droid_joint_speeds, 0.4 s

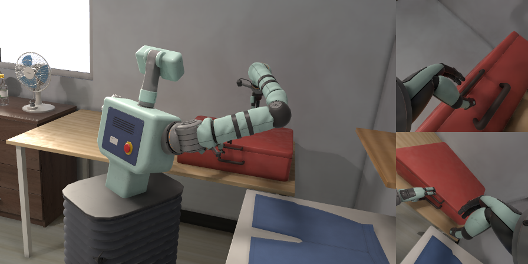R joints 109 76 -63 103 133 -102 60, 502 -194 352, -16 -8 -98, 88 45 -18, 35, tips 13 15 104, 18 63 105, 3 63 106. L joints 62 11 -63 107 12 -127 118, 523 -52 148, 70 7 -71, -71 -7 -71, 45, tips 12 -10 104, 18 -68 105, 3 -68 105. Torso joints 188. Base. Camera -773 -1080 748, 69 65 -31, 70 -71 8

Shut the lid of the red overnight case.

[0.00, 0.00, 0.00, 0.00, 0.00, 0.00, 0.00, 0.57, 0.000, 0.000, 0.000, 0.000, 0.000, 0.000, 0.000, 0.000, 0.000, -0.01, -0.03, 0.04, 0.06, 0.01, -0.06, -0.05, 0.40, 0.000, 0.000, 0.000, 0.000, 0.000, 0.000, 0.000, 0.000, 0.000, 0.000, 0.000, 0.000, 0.000]
